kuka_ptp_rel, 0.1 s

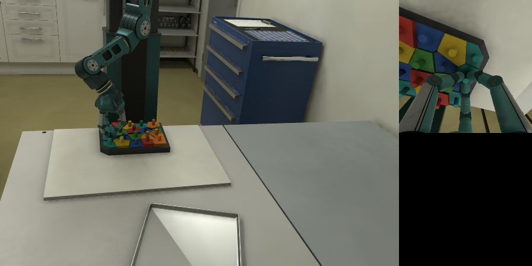R joints 52 2 71 32 -97 52, 280 -164 62, 1 -1 -100, -29 -96 1, 8, tips 0 -12 151, 11 6 152, -10 6 152. Torso joints 826. Base. Camera 1451 -353 691, -81 37 -46, 37 92 10

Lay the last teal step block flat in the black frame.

PTP_REL {A1 -0.02, A2 0.10, A3 -0.41, A4 -0.01, A5 0.27, A6 -0.15}
GRIP(0.0)
SET_thumb({thumb_x 0.0, thumb_y -4.1, thumb_z 1.6})
SET_index({index_x 5.0, index_y 3.0, index_z 2.5})
SET_middle({middle_x -4.5, middle_y 3.0, middle_z 2.5})
